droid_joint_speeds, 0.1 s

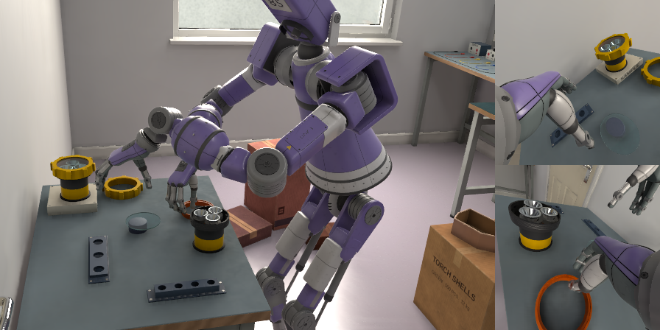R joints 48 49 -58 121 33 -51 40, 398 -68 40, -6 21 -98, 87 49 5, 26, tips 15 25 125, 21 66 126, 4 66 125, -13 65 122. L joints 79 16 -57 87 37 -74 34, 588 -29 163, 1 -6 -100, -92 38 -3, 96, tips 15 15 121, 21 -108 123, 4 -109 124, -13 -109 120. Torso joints 465. Base. Camera 880 1245 794, -42 -82 -40, -90 43 6

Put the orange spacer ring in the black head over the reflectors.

[-0.01, -0.01, 0.01, -0.01, -0.01, 0.00, 0.02, 0.81, 0.000, 0.032, 0.005, 0.000, 0.000, 0.000, 0.000, 0.000, 0.000, 0.000, 0.000, 0.000, 0.00, 0.00, 0.00, 0.00, 0.00, 0.00, 0.00, 0.00, 0.000, 0.000, 0.000, 0.000, 0.000, 0.000, 0.000, 0.000, 0.000, 0.000, 0.000, 0.000, 0.000, 0.000, 0.000, 0.00]
